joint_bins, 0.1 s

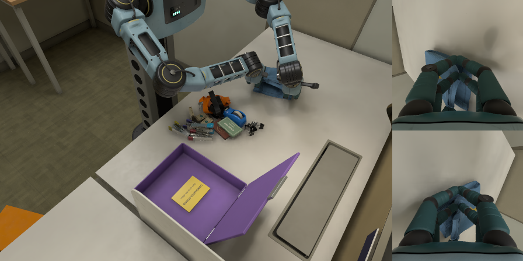R joints 59 14 -84 85 -92 52 136, 393 146 799, -17 65 -74, -19 72 67, 0, tips 19 -4 131, 19 6 133, -19 9 131, -19 -7 129. L joints 79 2 -107 47 -110 99 -25, 552 171 802, -5 61 -79, 28 -75 -60, 0, tips 19 4 131, 19 -6 133, -19 -4 132, -19 10 130. Torso joints 653. Base. Camera 818 -724 1563, -43 48 -77, 75 66 0

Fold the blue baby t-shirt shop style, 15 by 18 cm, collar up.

125 132 130 128 132 126 121 0 128 128 128 128 128 128 128 128 128 128 128 128 125 117 126 111 127 128 122 0 128 128 128 128 128 128 128 128 128 128 128 128 128 128 128 128
